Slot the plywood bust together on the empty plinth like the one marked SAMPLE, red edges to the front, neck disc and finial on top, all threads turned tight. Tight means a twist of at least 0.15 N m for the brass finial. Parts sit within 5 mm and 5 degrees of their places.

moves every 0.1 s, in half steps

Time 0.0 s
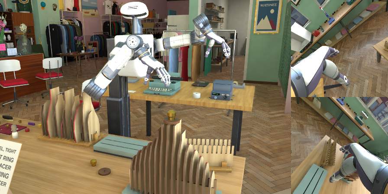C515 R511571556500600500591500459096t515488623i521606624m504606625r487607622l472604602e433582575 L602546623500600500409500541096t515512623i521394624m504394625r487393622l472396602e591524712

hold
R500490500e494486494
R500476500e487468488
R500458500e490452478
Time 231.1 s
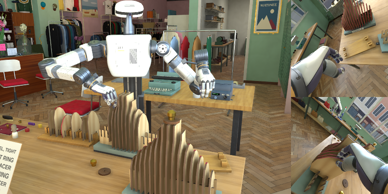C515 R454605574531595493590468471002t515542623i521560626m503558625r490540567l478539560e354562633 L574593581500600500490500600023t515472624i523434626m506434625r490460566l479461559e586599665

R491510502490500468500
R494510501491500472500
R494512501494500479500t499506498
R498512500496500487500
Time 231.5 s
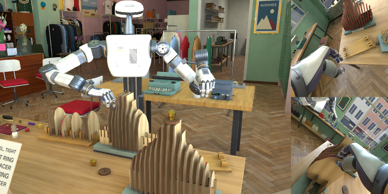C515 R453606574547587488583451473002t515543623i521561626m503559625r490540567l478539560e351571640 L574593581500600500490500600023t515472624i523434626m506434625r490460566l479461559e586599665

R500512500
R502512500
R500512500
R502512500
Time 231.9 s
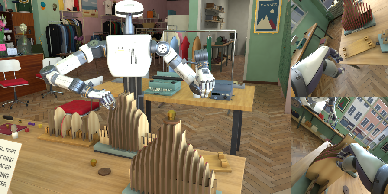C515 R453609574548587488583450473003t515542623i521561626m503559625r490540567l478539560e352574642 L574593581500600500490500600023t515472624i523434626m506434625r490460566l479461559e586599665

R502512500
R502514500
R500514500
R500512498m500498499
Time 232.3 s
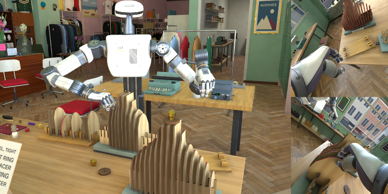C515 R453611575548587488583450473003t515542623i521561626m503559625r490540567l478539560e352575642 L574593581500600500490500600023t515472624i523434626m506434625r490460566l479461559e586599665

R502508498i500496499
Rt499505498
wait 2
R500500500t500503499i500498499m500499499
R500498500t500501500i500499500m500500499
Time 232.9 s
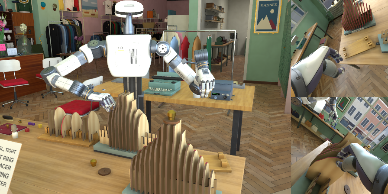C515 R453612574548587488583450473003t515542623i521561626m503559625r490540567l478539560e353576642 L574593581500600500490500600023t515472624i523434626m506434625r490460566l479461559e586599665

R498488500t500498500i500502500m500502500
R498476500e492482497
R498460500e489472494
R500450502
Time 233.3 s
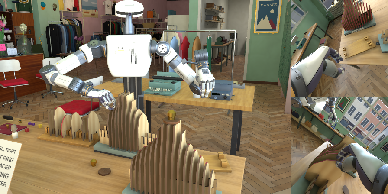C515 R452606574548587488583450473007t515540623i521563626m503561625r490540567l478539560e351573642 L574593581500600500490500600023t515472624i523434626m506434625r490460566l479461559e586599665

R500442502i500499500
R497442504500500502500t500496501i501498500m501498500
R492456509501500504500t500495501m502499500
R487476514502500509500t500495501i502498499
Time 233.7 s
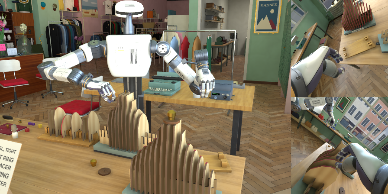C515 R451596576546588488584452473009t515536624i522561626m504560625r490540567l478539560e349567641 L574593581500600500490500600023t515472624i523434626m506434625r490460566l479461559e586599665

R476502522505502515500m502500500
R464522532506502521500t500498500
R450530541507502526500
R436526549508500532500
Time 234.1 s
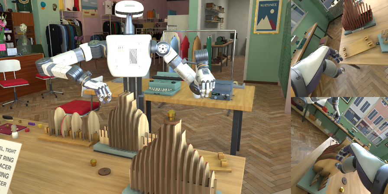C515 R443601583532594492589467470011t514534624i523560625m506560625r490540567l478539560e345561645 L574593581500600500490500600023t515472624i523434626m506434625r490460566l479461559e586599665

R427516556510500536500e466452539
R424508557510502536500
R431504556508502532500
R438508551509500528500
